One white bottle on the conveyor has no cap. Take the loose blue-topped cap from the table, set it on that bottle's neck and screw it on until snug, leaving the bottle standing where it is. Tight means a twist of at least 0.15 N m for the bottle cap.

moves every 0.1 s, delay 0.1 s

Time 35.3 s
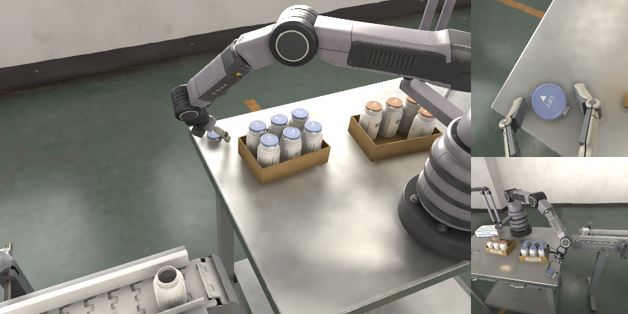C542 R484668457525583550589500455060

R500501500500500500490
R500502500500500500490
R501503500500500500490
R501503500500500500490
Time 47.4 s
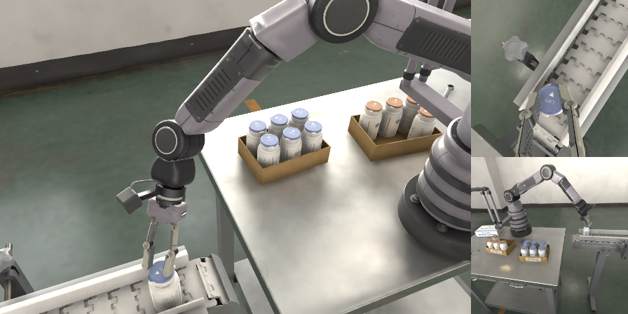C542 R468641344481585451407500536024

R500501500
R502508499501500500500
R504515498502501500500
R503512498501510499500
R503512498501520499500
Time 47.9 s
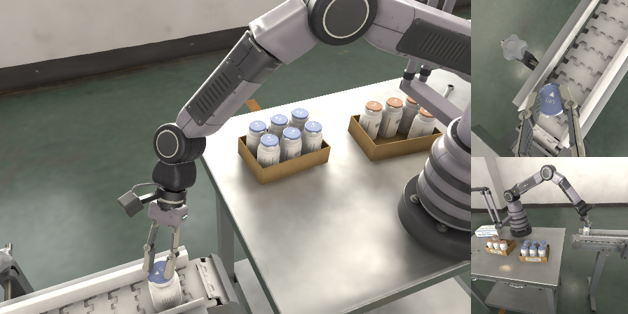C542 R468642344479585452408499538025

R503512498501529499500
R503512497500534498500
R503512498500537498500
R503511498500538499500
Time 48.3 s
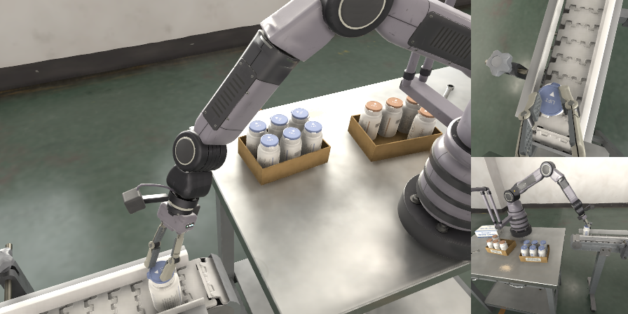C542 R468642344461585465433500574025

R503511498500538499500
R502511498500538498500
R502511498500538498500
R502512499500538498500
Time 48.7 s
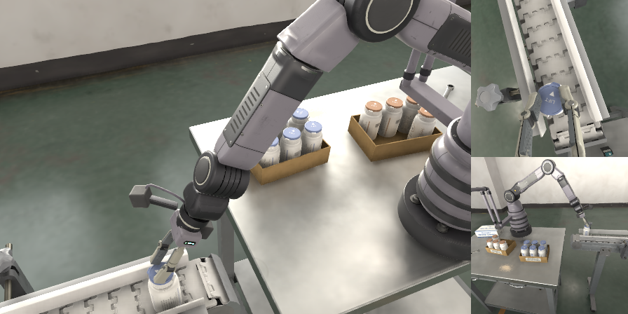C542 R468642343448585491483500599025

R502512499500537498500
R502511500500537498500
R502511500499533499500
R502510500499526499500
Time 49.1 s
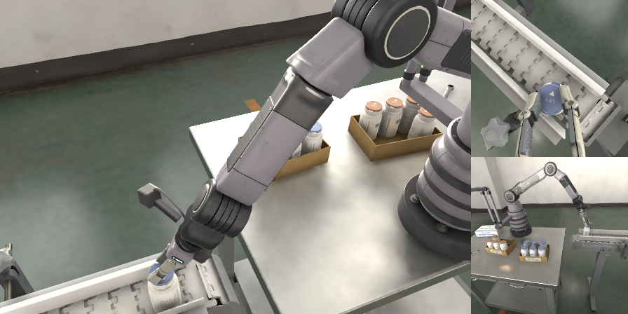C542 R469642343452585519536500593025

R500504499500515500500
R498498499501504501500
R498496499500489501500
R499497500500476500500
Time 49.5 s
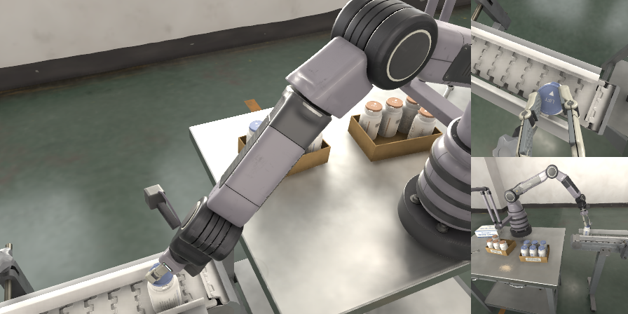C542 R468642343455585528552500585024

R499499501500466500500
R499499501500459500500
R500499501500456500500
R501500500500455500500
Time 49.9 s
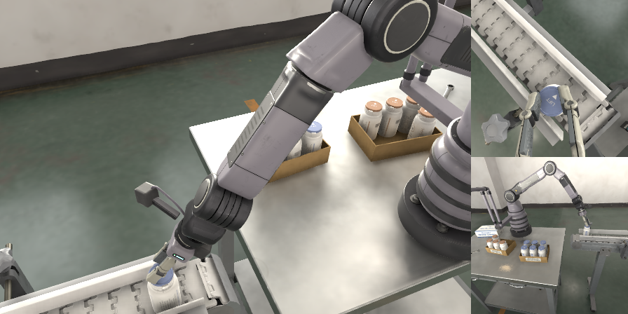C542 R468641343447585500499500600024

R500500500499455500500
R499500501499456500500
R500500501500456500500
R500500500500457500500
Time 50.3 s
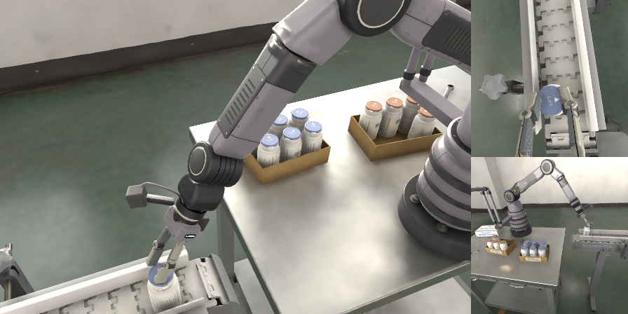C542 R468641343459585467437500578024

R500500500500462500500
R501502501500470499500
R502508501501482499500
R503513501502496499500
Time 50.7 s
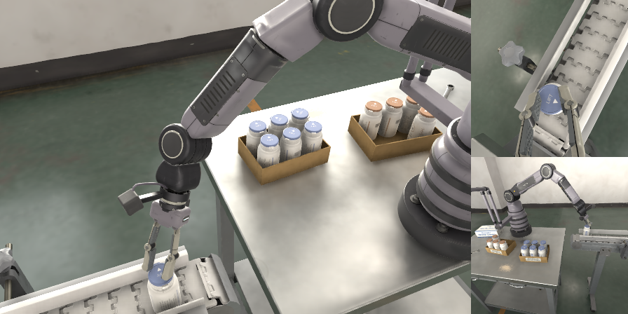C542 R468642343481585451407500537024

R503512500502510499500
R503512500501521499500
R503512500501530499500
R503512500501535499500
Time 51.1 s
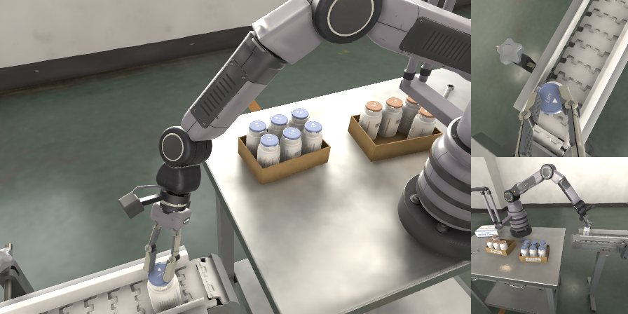C542 R468642343472585456415500553025

R502511500501538499500
R502511499500539498500
R502511499500539499500
R502511499501539499500
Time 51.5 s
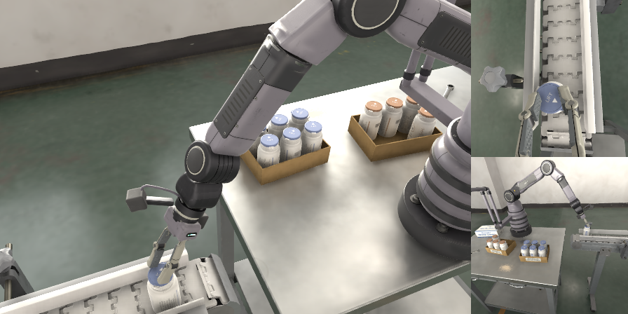C542 R468642343453585476455500589025

R502511500501539498500
R501511500500539498500
R502511501500539498500
R502511501500538499500
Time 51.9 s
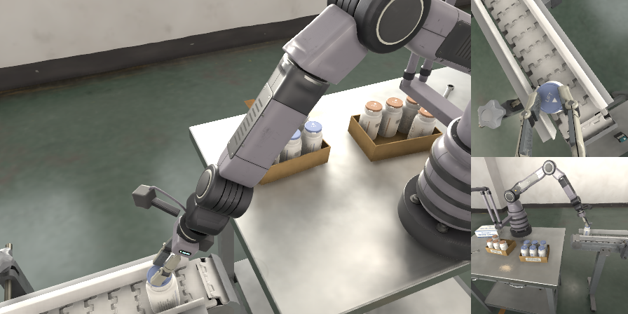C542 R468642343448585501503501600024

R502511501500534498500
R502510501500527498500
R501504501501516499500
R500497501501505501500
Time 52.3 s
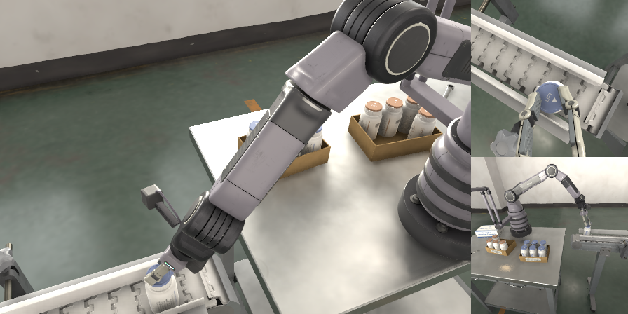C542 R468642342455586525550501586024

R500496501501490501500
R500497501501477500500
R500499501500466500500
R500500501500459500500
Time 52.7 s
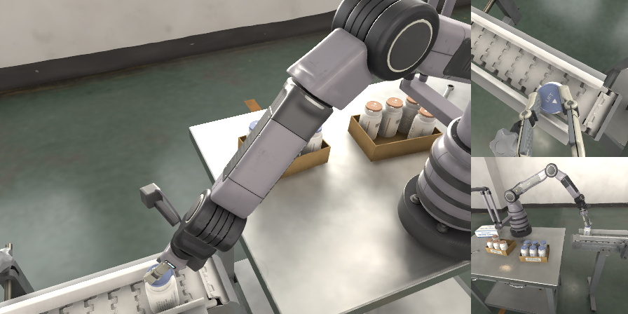C542 R468641343451585520537500593024

R501500501500456500500
R500500501500456500500
R500499500499456500500
R500499500499456500500
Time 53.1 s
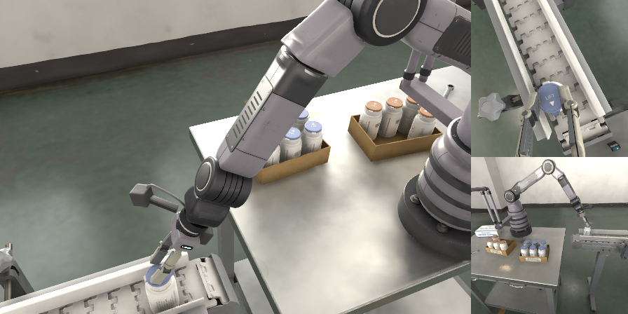C542 R468641343450585482466500594024

R500500500500456500500
R500501501500456500500
R500500501500461500500
R500501501500470500500
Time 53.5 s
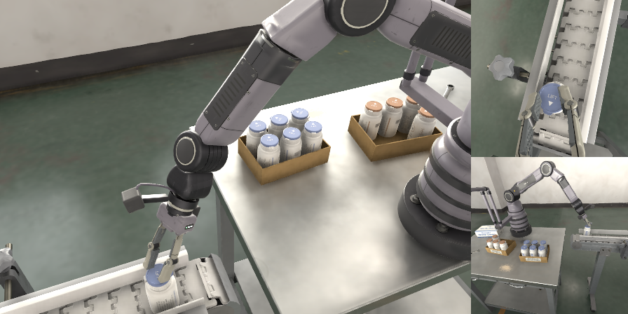C542 R468641343471585455416500554024

R502508501501483499500
R503514500502496499500
R503512500502509499500
R503512500501521499500
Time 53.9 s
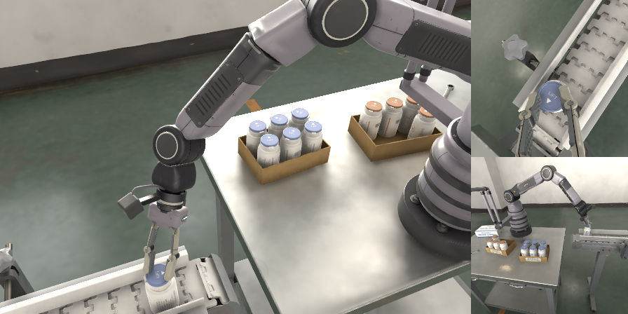C542 R468642343480585452407499537024

R503511500501530499500
R503511500501536498500
R502511500501538498500
R502511500500539499500
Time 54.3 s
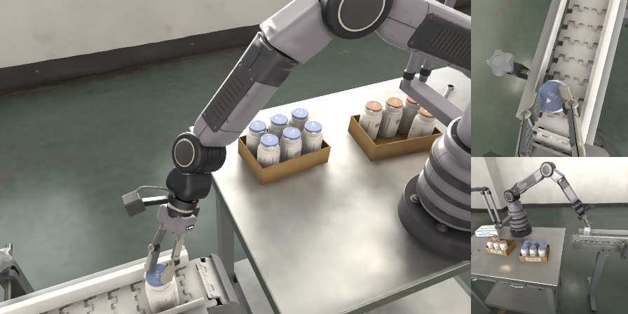C542 R468643343462585465432500573025

R502511501500539499500
R502511501501539498500
R502511502501540498500
R503511502501539498500
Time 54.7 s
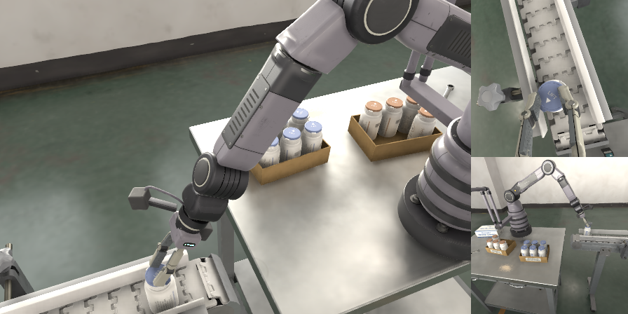C542 R468643343448585490482501598025

R503511502501539498500
R503511502500539498500
R503511502500534498500
R504511503501527498500
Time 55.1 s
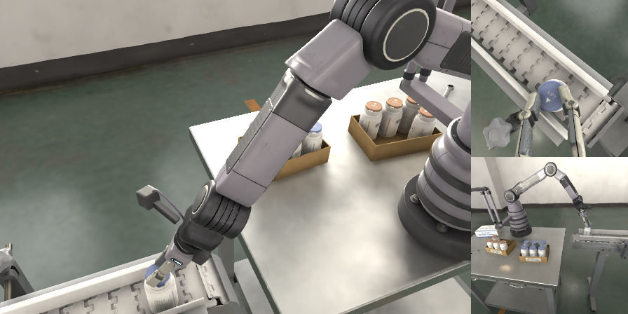C542 R468643342450585515530501595025

R504509503501517498500
R503506502
hold
R503506502500501499500
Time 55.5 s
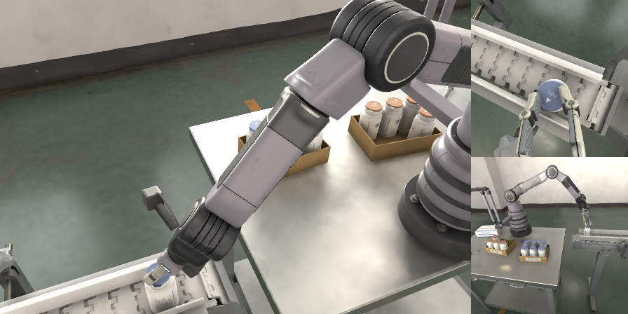C542 R468643342455585527552501585024

hold
hold
R500501504501501500500
R497497506501499501500
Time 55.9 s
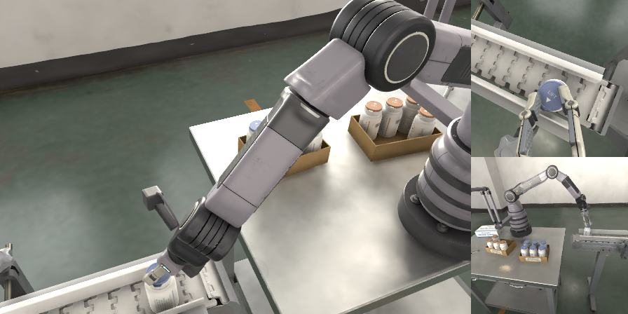C542 R468643342455585527552501585024

R497496504501489501500
R499497501501477500500
R500499500500466500500
R500499500500458500500
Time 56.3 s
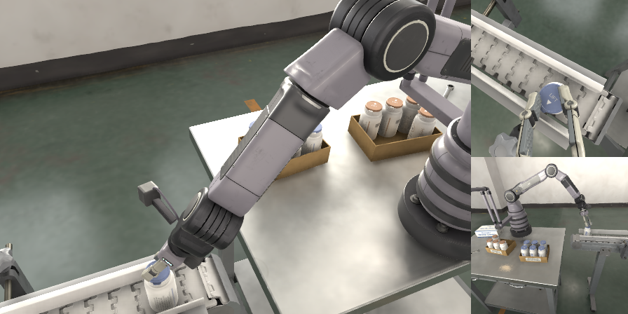C542 R467641344450584520537500593024

R501500500500455500500
R501500500500455500500
R501500499500458500500
R501500499500460500500
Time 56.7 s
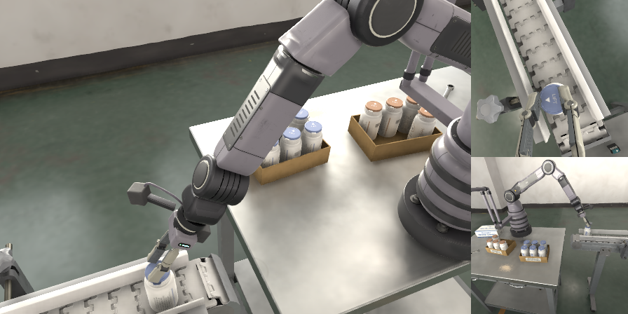C542 R467641344450584482465500594024

R501500499500459499500
R501500500500456500500
R501500501500460500500
R501500501500467500500
